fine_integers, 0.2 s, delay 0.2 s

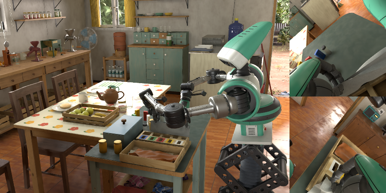R 346 7 925, 1 -1 -100, -4 100 -1, 0, tips 17 43 122, 25 53 126, 3 46 123, -10 43 56, -22 42 51. L 527 12 924, -1 0 -100, -2 100 0, 0, tips 18 -47 121, 24 -62 125, 6 -61 125, -10 -43 56, -22 -42 51. Base. Camera -70 1591 1594, 37 -88 -29, -92 -38 -2
34615,653,92465,-598,31340,-122,0,1688,4258,12214,2496,5273,12579,262,4638,12336,-992,4317,5578,-2179,4175,5087,52732,1156,92370,314,-31320,13,0,1768,-4718,12102,2431,-6189,12517,587,-6127,12469,-1013,-4337,5580,-2180,-4178,5081,0,0,0

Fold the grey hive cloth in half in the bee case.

35195,5515,90569,-591,31323,-83,0,1775,5962,11465,2090,3906,11981,476,3901,11890,-1004,4344,5562,-2132,4150,5133,53581,5993,90528,357,-31312,-12,0,1727,-5910,11577,2223,-5086,12118,558,-5213,12047,-1026,-4365,5559,-2133,-4152,5131,2,4,4
